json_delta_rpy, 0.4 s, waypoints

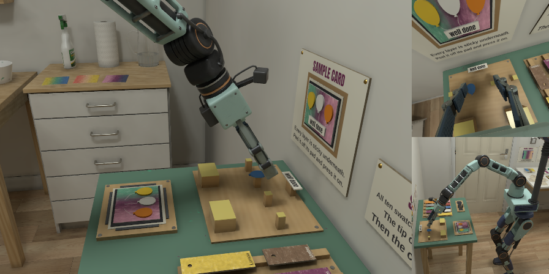R 764 151 91, 53 2 -85, 2 -100 -1, 73. Camera 564 -470 428, 12 90 -41, 99 -13 1

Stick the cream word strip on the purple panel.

{"arm": {"position": {"x": 68.8, "y": 2.3, "z": -14.9}, "rotation": {"roll": 0.0, "pitch": -1.2, "yaw": 0.5}, "grip": 0.62}}
